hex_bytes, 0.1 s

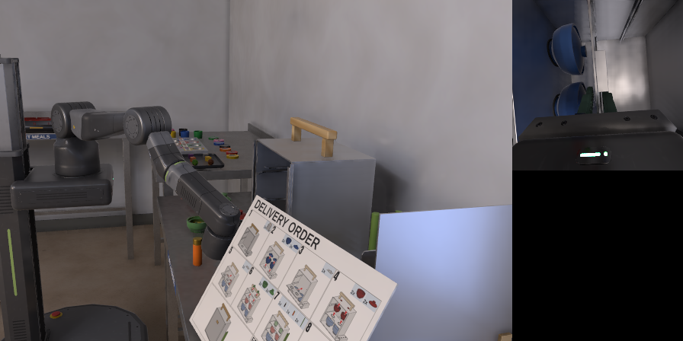R 94 432 1166, 77 0 64, 0 -100 0, 16. Base. Camera 1306, 1 24 97, 100 -3 0

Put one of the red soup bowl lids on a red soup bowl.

8087FB7BF800800800DB7800800800
